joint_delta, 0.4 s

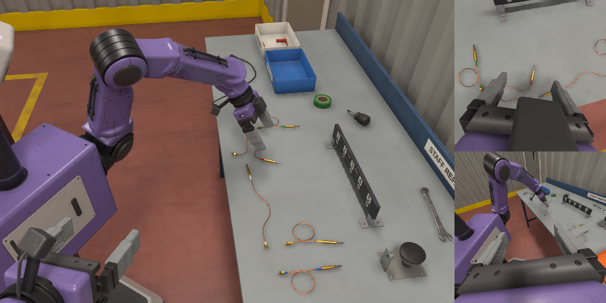R joints 114 53 104 98 139 85 -73, 386 -60 362, -26 90 -35, 96 28 2, 94. L joints 160 -7 -62 123 78 -56 -71, 372 538 93, 49 11 -87, 22 -98 0, 94. Torso joints 605. Camera 706 -239 819, -37 63 -69, 87 50 -1

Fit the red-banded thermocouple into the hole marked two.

R500499500499500501500500 L475511515527556527429452
